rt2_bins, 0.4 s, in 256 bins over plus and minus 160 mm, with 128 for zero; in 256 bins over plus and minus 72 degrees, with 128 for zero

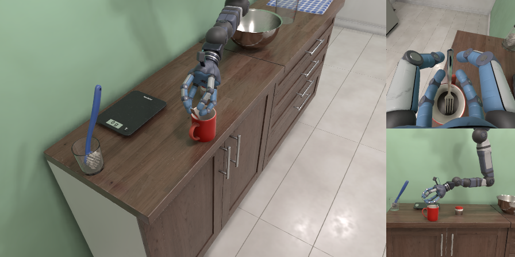R 367 102 152, 86 24 -45, -12 -77 -63, 34, tips 0 -25 147, 25 0 147, 0 25 147, -25 0 147. Base. Camera 981 545 735, -60 -45 -66, -57 82 -4

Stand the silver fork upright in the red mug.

0 118 125 137 128 128 128 167 128 120 128 136 128 128 128 135 127 120 128 128 128 128 128
